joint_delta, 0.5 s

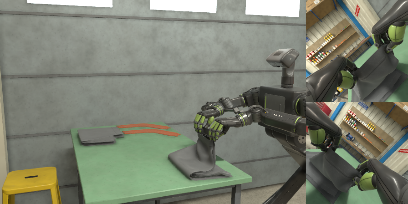R joints 70 22 -69 112 16 -80 64, 551 17 953, 48 12 -87, 84 23 49, 0, tips 19 47 121, 26 57 126, 4 54 125, -12 49 122, -27 52 110. L joints 78 55 -77 123 26 -60 67, 550 157 954, 49 -9 -86, -84 20 -50, 0, tips 8 -49 120, 23 -54 126, 2 -60 127, -13 -49 122, -28 -51 109. Torso joints 323. Base. Camera 1186 1317 1329, -28 -95 -16, -96 28 0

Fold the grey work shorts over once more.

R420526419559290518575500t500525486i493480491m500491495r500500500l500500500 L377526469562227508618500t510477487i496520490m502516492r500500500l500500500 B500500500
